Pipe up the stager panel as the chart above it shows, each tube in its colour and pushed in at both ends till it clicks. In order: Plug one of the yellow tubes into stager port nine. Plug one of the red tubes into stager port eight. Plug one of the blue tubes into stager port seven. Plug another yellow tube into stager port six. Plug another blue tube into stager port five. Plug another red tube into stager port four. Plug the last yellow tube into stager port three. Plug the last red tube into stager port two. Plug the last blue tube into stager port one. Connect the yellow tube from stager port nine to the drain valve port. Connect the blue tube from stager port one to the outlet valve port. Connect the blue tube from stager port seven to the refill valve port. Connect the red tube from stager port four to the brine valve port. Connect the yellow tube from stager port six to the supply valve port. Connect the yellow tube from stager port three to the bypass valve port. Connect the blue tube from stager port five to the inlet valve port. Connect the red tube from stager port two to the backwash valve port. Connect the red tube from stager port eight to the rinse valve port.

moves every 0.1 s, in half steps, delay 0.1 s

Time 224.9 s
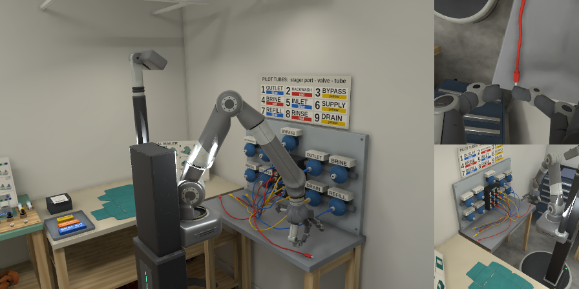C513 R582687574510599497569495572015t500480658i530625657m500518660r470624657e515540584

R507560535507526507500
R504560524505518503500
R502550513503508502500
R500536504
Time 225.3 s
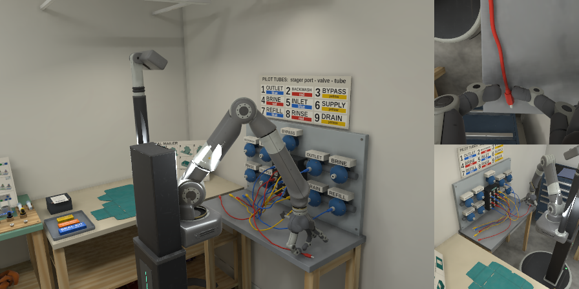C513 R583698580506600499579496562015t500480658i530625657m500518660r470624657e524546586

R499518502
R498506499
hold
Rt500499502
R500504500t500502502m500496501
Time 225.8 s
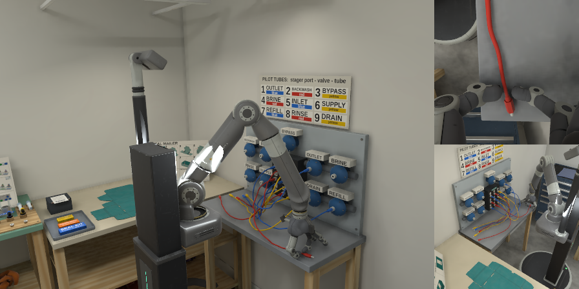C513 R583701580506600500579496562014t500480657i530625657m500518660r470624657e527548586

Rt500503501m500495500
R501504498
Rt500503501m500495500
Rt500503501m500495500
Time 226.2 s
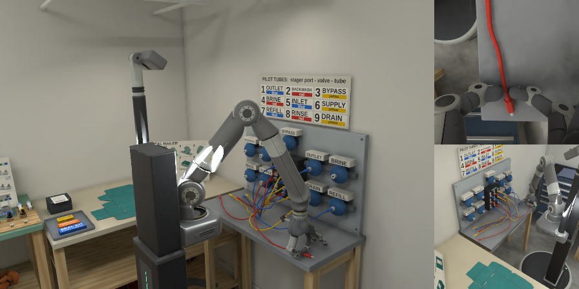C513 R583701580505600500579496562006t500483657i530625657m500513660r470624657e527548586

hold
Rt500503501m500495500
Rt500503501m500495500
Rt500504501m500495500
